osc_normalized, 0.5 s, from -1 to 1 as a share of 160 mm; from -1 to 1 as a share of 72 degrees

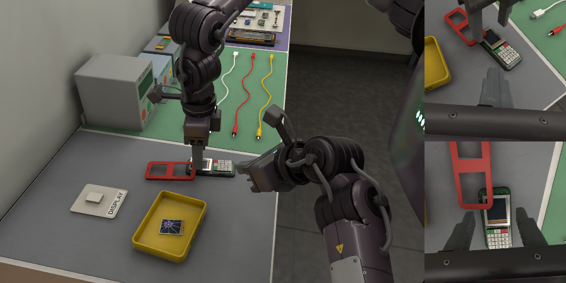R 417 -265 45, 0 0 -100, -3 -100 0, 53. L 325 -187 86, 53 -55 -64, -72 -69 0, 0. Base. Camera 376 280 544, 2 -76 -65, -100 -4 1

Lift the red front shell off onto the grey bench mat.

[0.270, 0.097, 0.000, -0.075, 0.054, -0.008, -0.04, -0.001, 0.000, 0.000, 0.000, 0.000, 0.000, 0.99, 0.000, 0.000, 0.000]
